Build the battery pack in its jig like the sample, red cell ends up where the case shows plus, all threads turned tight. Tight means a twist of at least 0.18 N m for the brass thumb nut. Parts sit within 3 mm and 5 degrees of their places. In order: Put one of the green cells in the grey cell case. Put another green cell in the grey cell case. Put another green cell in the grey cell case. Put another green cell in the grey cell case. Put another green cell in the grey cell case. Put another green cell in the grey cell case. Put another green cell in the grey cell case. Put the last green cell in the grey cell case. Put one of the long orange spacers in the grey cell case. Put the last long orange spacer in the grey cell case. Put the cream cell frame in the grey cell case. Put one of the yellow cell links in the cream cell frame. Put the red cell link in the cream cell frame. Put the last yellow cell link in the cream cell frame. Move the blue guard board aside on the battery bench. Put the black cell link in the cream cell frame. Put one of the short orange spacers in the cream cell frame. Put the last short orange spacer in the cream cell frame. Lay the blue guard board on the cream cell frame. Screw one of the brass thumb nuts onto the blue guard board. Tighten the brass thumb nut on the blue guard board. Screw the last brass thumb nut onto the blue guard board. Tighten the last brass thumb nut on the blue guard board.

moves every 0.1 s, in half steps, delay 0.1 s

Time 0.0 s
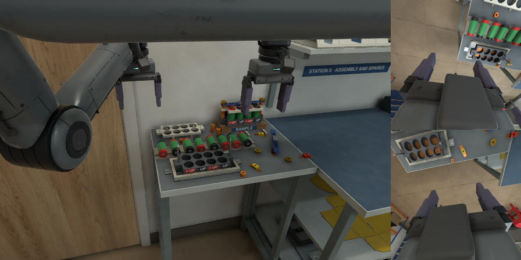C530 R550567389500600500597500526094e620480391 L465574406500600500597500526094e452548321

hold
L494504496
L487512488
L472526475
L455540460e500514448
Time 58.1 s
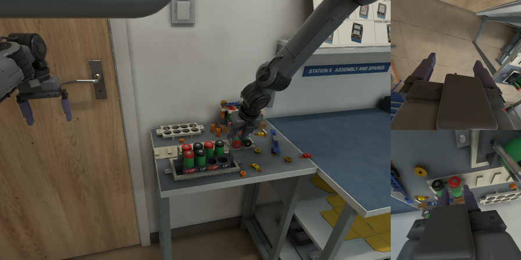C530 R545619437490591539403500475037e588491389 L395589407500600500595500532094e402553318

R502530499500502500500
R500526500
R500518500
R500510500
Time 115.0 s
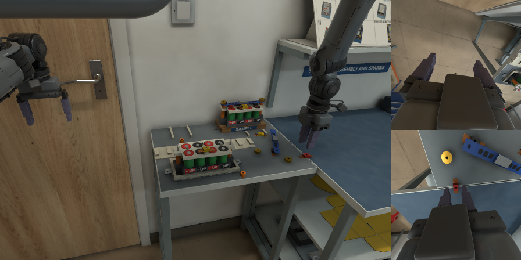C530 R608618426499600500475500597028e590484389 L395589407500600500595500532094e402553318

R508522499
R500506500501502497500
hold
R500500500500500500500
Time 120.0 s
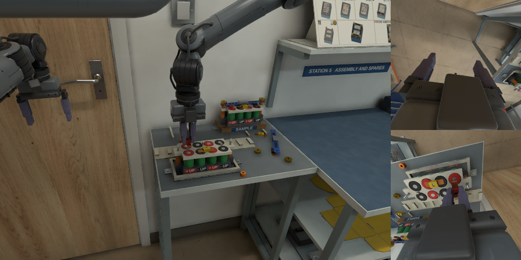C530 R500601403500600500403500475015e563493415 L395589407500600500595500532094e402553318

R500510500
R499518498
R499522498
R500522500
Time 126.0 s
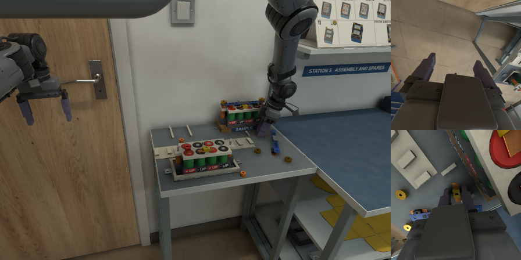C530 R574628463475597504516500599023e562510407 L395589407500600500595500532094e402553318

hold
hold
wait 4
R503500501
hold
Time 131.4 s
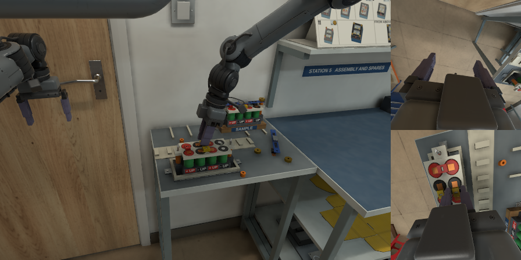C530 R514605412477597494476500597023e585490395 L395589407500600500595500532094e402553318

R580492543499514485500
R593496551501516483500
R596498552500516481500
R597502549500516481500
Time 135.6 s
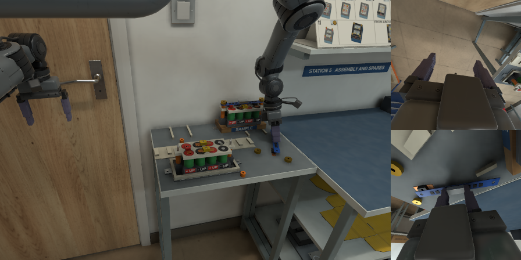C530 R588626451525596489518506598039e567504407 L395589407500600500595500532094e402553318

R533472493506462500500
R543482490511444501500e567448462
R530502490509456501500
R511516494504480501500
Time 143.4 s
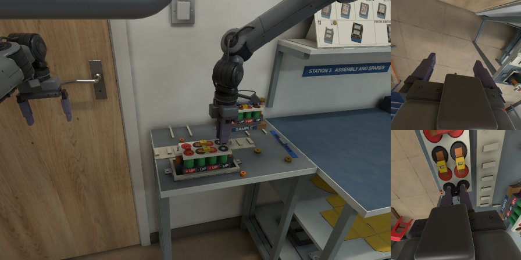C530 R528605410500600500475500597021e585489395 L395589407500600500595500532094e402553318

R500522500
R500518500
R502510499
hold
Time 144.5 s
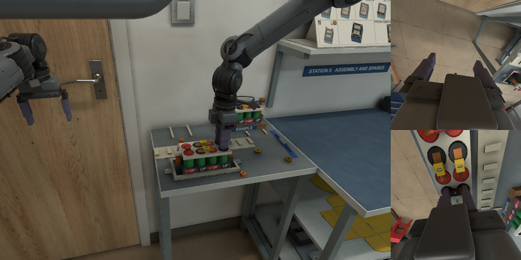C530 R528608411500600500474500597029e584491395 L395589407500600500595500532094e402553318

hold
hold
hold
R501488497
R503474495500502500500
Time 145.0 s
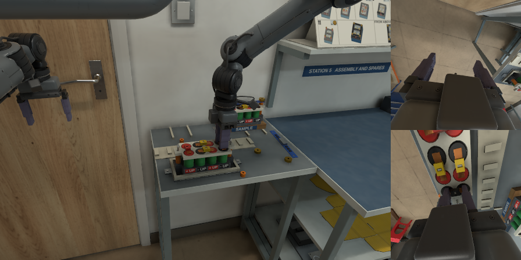C530 R528607410500600500474500597029e585491395 L395589407500600500595500532094e402553318

R512464492500516500500
R526464483500530500500
R544482468500550500500
R557506457500566500500
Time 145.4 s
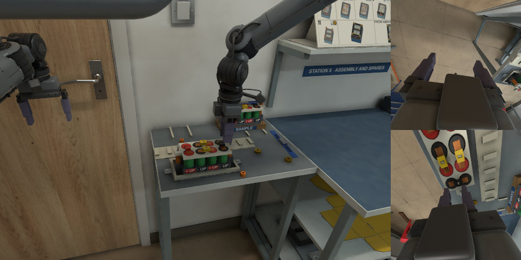C530 R534601406500600500498500600029e590485389 L395589407500600500595500532094e402553318

R560532454500570500500
R554554459500564500500
R541566471500548500500
R527568480500532500500
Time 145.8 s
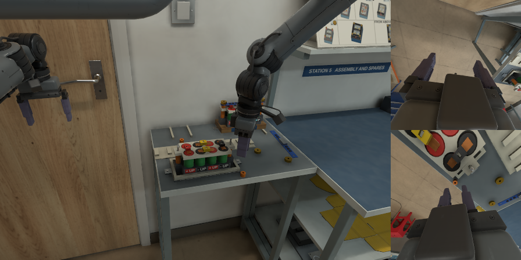C530 R545611398500600500543500590029e593484384 L395589407500600500595500532094e402553318

R514556491500516500500
R503540497
R500520500500500500500
hold
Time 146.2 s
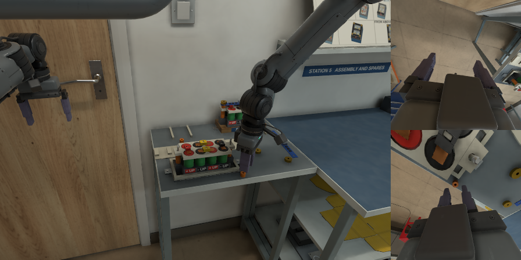C530 R547621396500600500550500587029e591489386 L395589407500600500595500532094e402553318

hold
hold
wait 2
R498510501
R498520501e491510511
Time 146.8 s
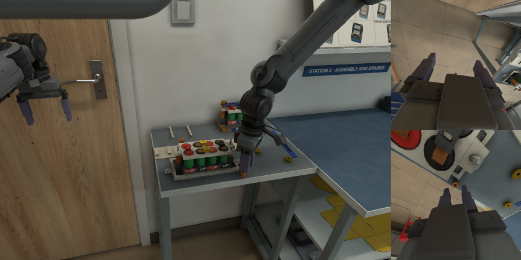C530 R547622397501600500550500587029e590490386 L395589407500600500595500532094e402553318

R497526499
R498528501
R500526500
R500520500
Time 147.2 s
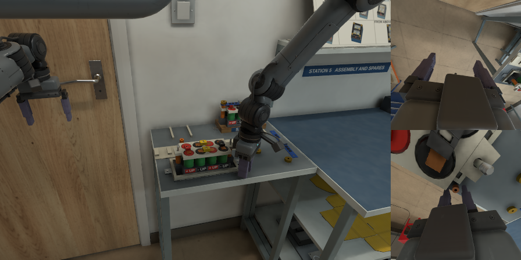C530 R547627397500600500550500587029e588494388 L395589407500600500595500532094e402553318

hold
hold
R500500500501502502471
hold
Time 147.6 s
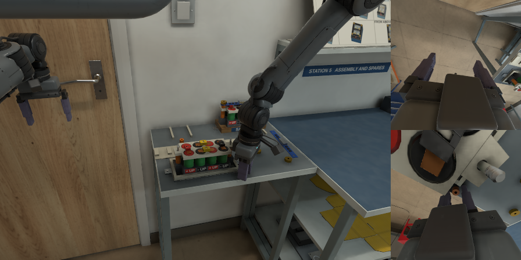C530 R547629397500600500550500586029e588495389 L395589407500600500595500532094e402553318

R502500499500500500500
hold
hold
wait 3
R497478503500496500500
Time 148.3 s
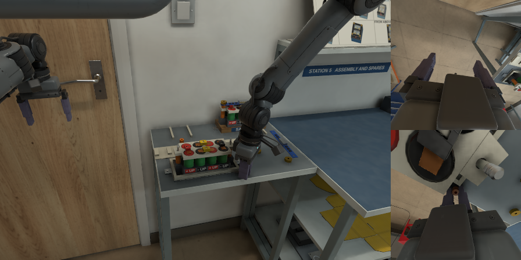C530 R547629397500600500550500586016e588495388 L395589407500600500595500532094e402553318

R494452508500488500500
R490430520500474500500
R482416529500458500500
R477410537500448500500
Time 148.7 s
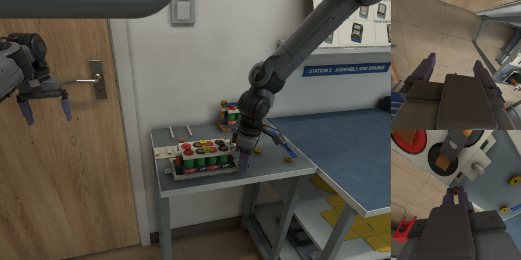C530 R545617400500600500537500593016e591486386 L395589407500600500595500532094e402553318

R472414543500442500500
R469424546497434499500
R469440546497434499500
R477472533500454500500
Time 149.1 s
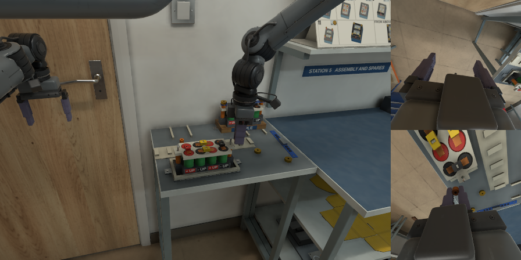C530 R539599409500600500491500600016e592481387 L395589407500600500595500532094e402553318

R489502517500476500500
R497510505
hold
hold
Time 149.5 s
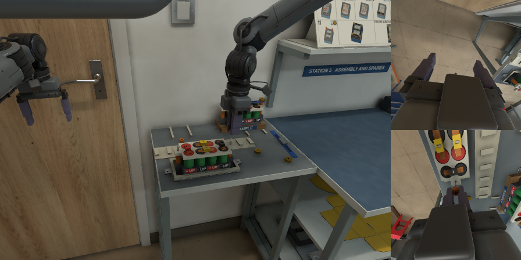C530 R537598413500600500475500597016e591482389 L395589407500600500595500532094e402553318

R500508500
R498516501
R498520501
R500520500
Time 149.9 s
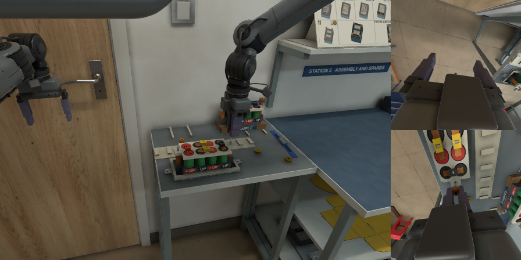C530 R536600413500600500475500597016e590484390 L395589407500600500595500532094e402553318

R502520499
R500520500
R500518500
R500516500
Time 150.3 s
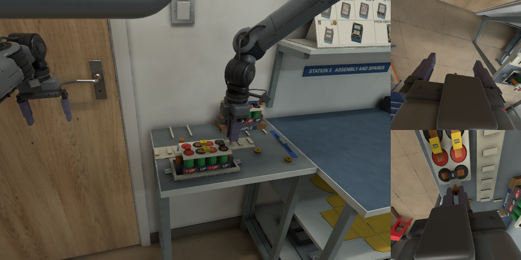C530 R536604413500600500475500597016e589486391 L395589407500600500595500532094e402553318

hold
hold
hold
R502506499
R503504501
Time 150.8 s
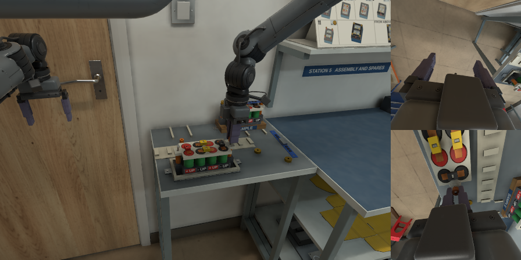C530 R537605413500600500475500597016e589486391 L395589407500600500595500532094e402553318

R504502501
hold
R503502501
R500502500
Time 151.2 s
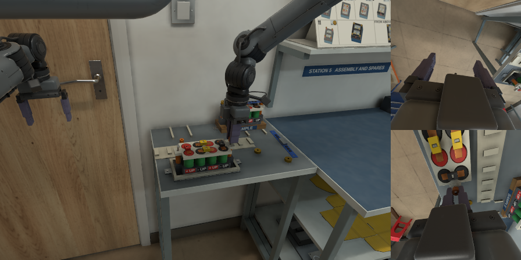C530 R537605413500600500475500597016e589486391 L395589407500600500595500532094e402553318

R496502499
R493502498
R493504498
R497504499
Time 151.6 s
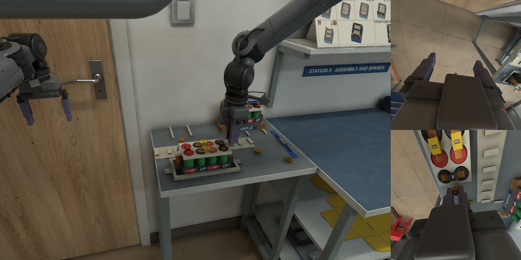C530 R536605413501600500475500597016e588487391 L395589407500600500595500532094e402553318

R500504500
hold
R503502501
hold
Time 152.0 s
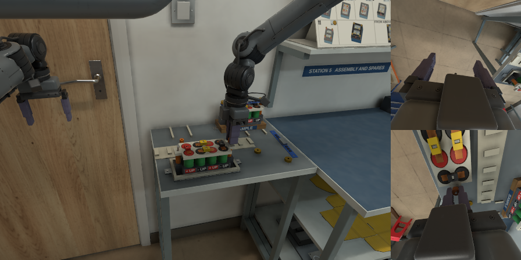C530 R536606413500600500475500597016e588487391 L395589407500600500595500532094e402553318

hold
R500500500
Re497496505
R500504500
R500510500
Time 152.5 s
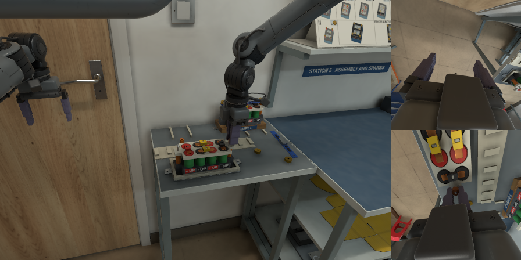C530 R536606413500600500475500597016e588487392 L395589407500600500595500532094e402553318

R500512500
R500510500
R500506500
hold
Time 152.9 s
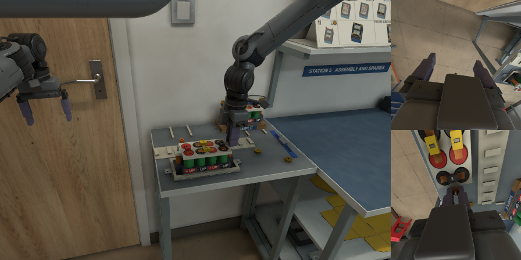C530 R536608413500600500475500597016e588488392 L395589407500600500595500532094e402553318

hold
R500502500500500500510
R500502500500500500508
hold
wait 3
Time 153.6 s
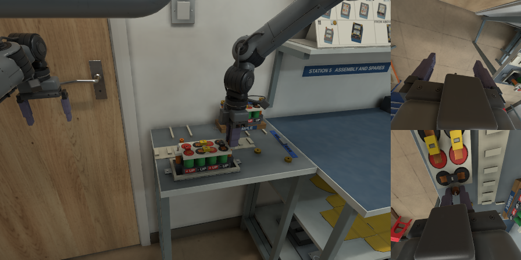C530 R536609413500600500475500597024e588488392 L395589407500600500595500532094e402553318

hold
R500500500
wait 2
R500486500500498500500
R497470503500496500505
R485462511500484500500
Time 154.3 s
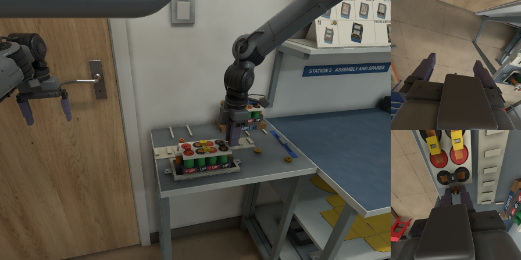C530 R536605413500600500473500596024e588486392 L395589407500600500595500532094e402553318

R470462523500470500500
R450470538500450500500
R436482549500434500500
R426496555500426500500
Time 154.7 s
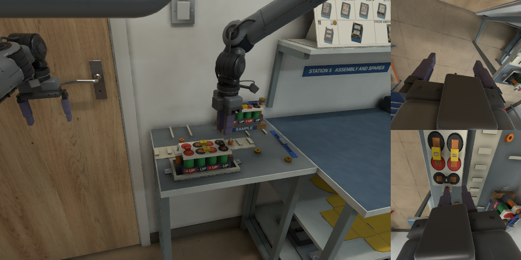C530 R526599421500600500441500581029e584488398 L395589407500600500595500532094e402553318

R422508556500422500500e435526564
R424520555500422500500
R428530556500424500500
R431544553500426500500
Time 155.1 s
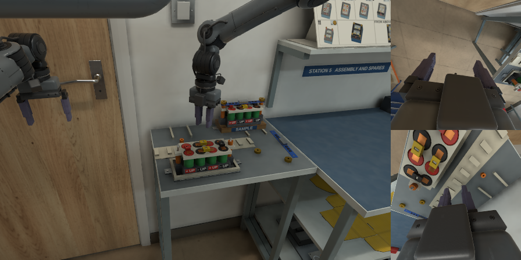C530 R509603433500600499406500533029e568495411 L395589407500600500595500532094e402553318

R431552551502430499500
R436558547502434499500
R443558543501440502500
R463550527501460502500
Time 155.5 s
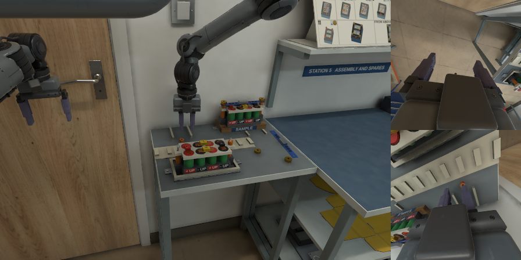C530 R495616444500600500401500483029e549502419 L395589407500600500595500532094e402553318

R484538514500482500500
R497522503500494500500
hold
hold
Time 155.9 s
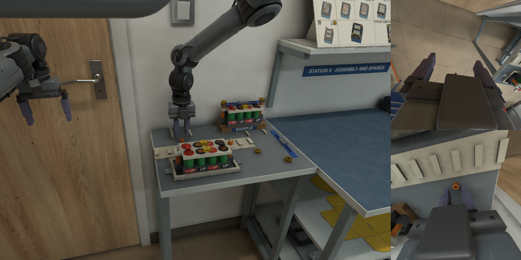C530 R493621446500600500403500474029e544505420 L395589407500600500595500532094e402553318

R500508500
R499520498
R501526497
R502528499
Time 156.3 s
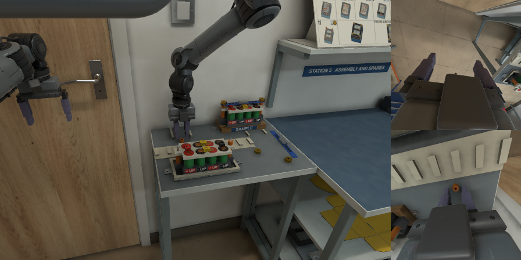C530 R493624445500600500403500475029e543507419 L395589407500600500595500532094e402553318

R500524500502500499500e485508501
R499520498
hold
hold
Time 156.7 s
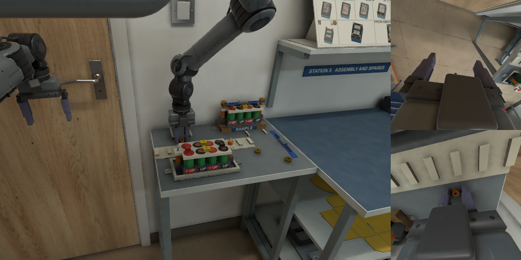C530 R493629445500600500403500475029e541508419 L395589407500600500595500532094e402553318

R500500500500500500471
R500500500
hold
hold
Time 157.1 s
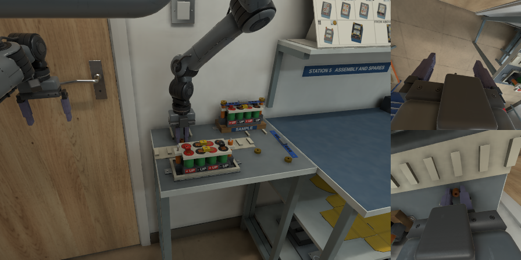C530 R493629445500600500403500475015e541508419 L395589407500600500595500532094e402553318

hold
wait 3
R501484496500504500500
R501466485500514500500
R502454461500534500500
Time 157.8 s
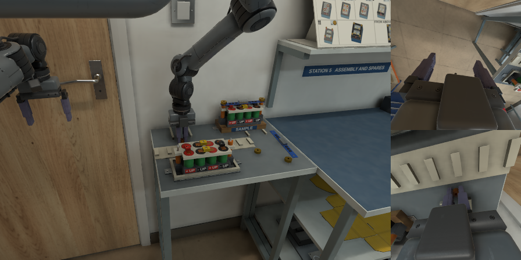C530 R493626444500600500403500477015e544507419 L395589407500600500595500532094e402553318

R500448437500552500500
R500446424498562501500
R499446422498566501500
R499446422500568500500
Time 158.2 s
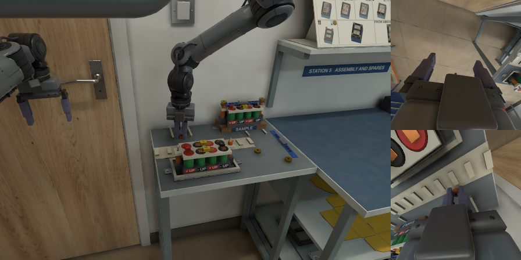C530 R493614430500600500402500518015e555505415 L395589407500600500595500532094e402553318

R500446420499568498500
R501446422497566499500e522492490
R499448422498566501500e518492492
R499454429500562500500e513498494
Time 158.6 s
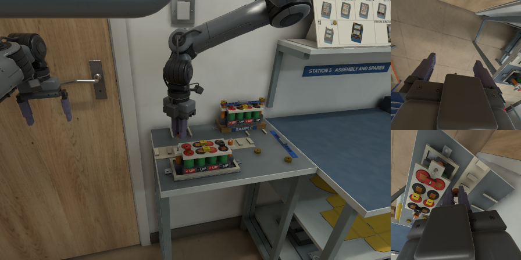C530 R493602413500600500423500564015e561503412 L395589407500600500595500532094e402553318

R501466434499554498500
R499488458498536501500
R498508482498518501500
hold
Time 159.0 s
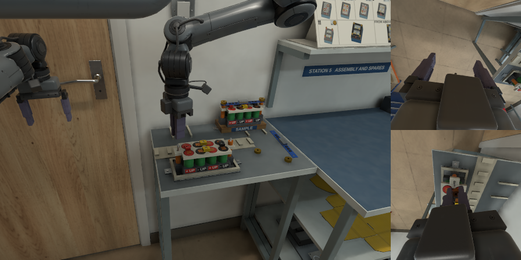C530 R493597402500600500449500586015e562505411 L395589407500600500595500532094e402553318

R499504498
hold
hold
R501508502
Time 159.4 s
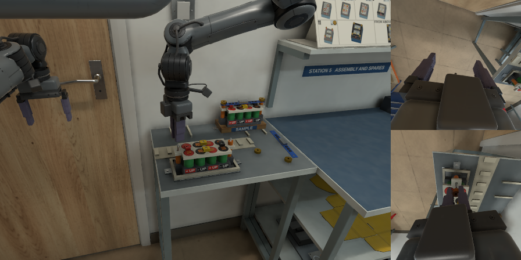C530 R493598401500600500450500587015e562505411 L395589407500600500595500532094e402553318

R501516502
R498518501
R500520500
R500520500
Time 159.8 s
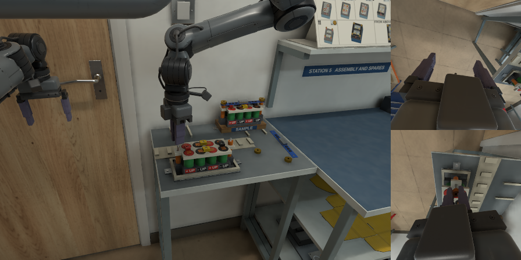C530 R493602401500600500450500587015e562506410 L395589407500600500595500532094e402553318

R500520500
R500518500
R500516500
hold
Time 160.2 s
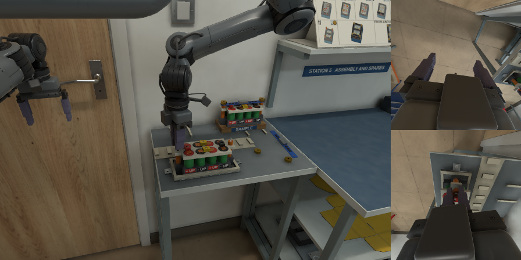C530 R493606401500600500450500587015e561508409 L395589407500600500595500532094e402553318

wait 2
R500500500
hold
R500502500
R500508500
R500510500
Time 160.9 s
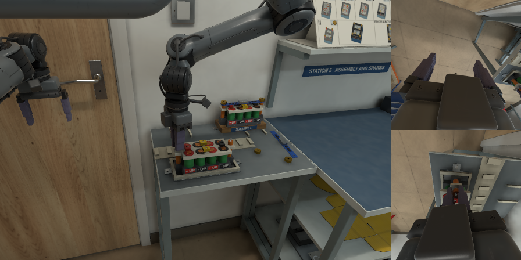C530 R493606401500600500450500587015e561509409 L395589407500600500595500532094e402553318

R500510500
R500508500
hold
R500502500
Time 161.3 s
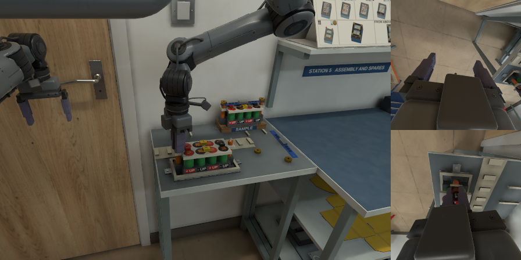C530 R493608401500600500450500587015e561509408 L395589407500600500595500532094e402553318

hold
hold
R500502500500500500510
R500502500500500500509
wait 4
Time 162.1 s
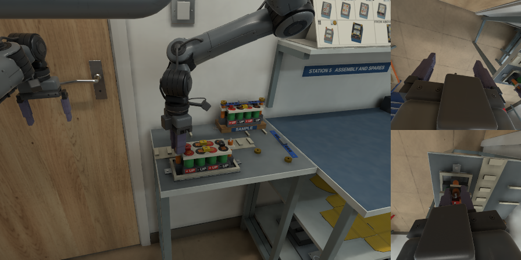C530 R493608401500600500450500587024e561509408 L395589407500600500595500532094e402553318

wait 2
R500486500
R503472501500502500528
R516464509502502499500
R533464516501502497500
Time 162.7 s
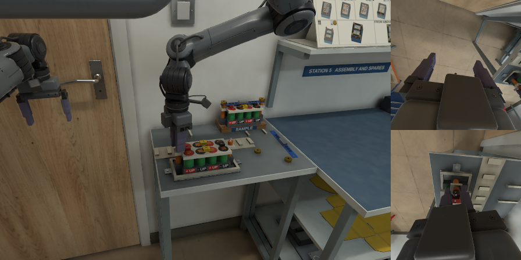C530 R493604402500600500451500587024e563507409 L395589407500600500595500532094e402553318

R555472524501506496500
R570480533503508495500
R583486539503508495500
R591490543503508495500
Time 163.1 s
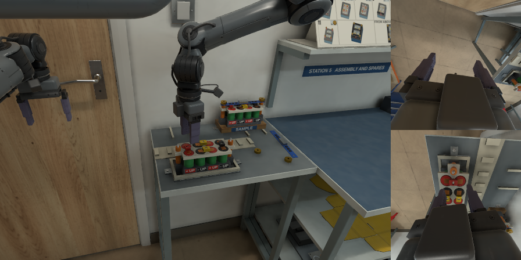C530 R506599408503600501454500589052e574498404 L395589407500600500595500532094e402553318

R593492544502508493500
R593494543504510492500
R591496543504510494500
R593498543503508495500
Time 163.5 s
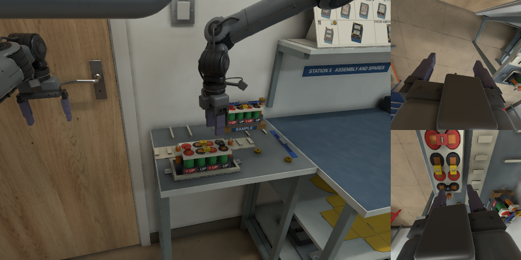C530 R527597417508600503461500592052e584489397 L395589407500600500595500532094e402553318

R590504541502508493500
R588510542504510492500
R588516542502510493500e513478489
R590520541502508493500
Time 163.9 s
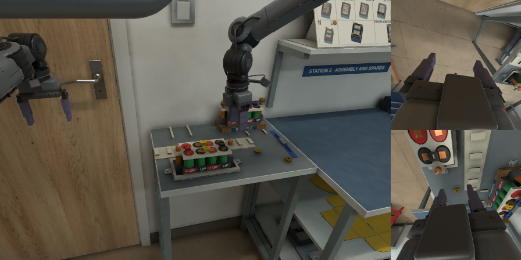C530 R547598427513599504467500595052e588484392 L395589407500600500595500532094e402553318

R588524542504508494500
R587532538502508493500
R587534538502508493500
R586534541503508495500
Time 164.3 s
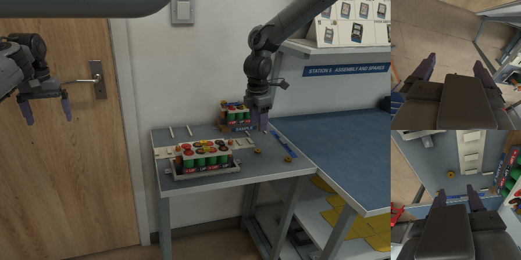C530 R567605436518598505473501596052e588485392 L395589406500600500595500532094e402553318

R587532540502508493500
R586534541502508493500
R581534538503508495500
R570534533503508495500
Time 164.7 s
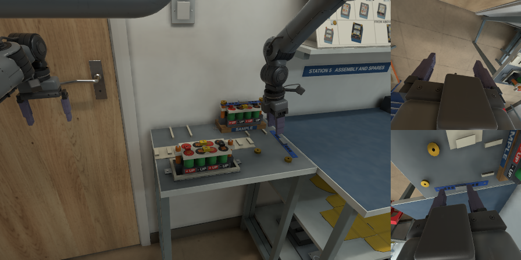C530 R586612445523597504480500598052e585490395 L395589407500600500595500532094e402553318

R547534520503506495500
R520530510
R506518504
hold
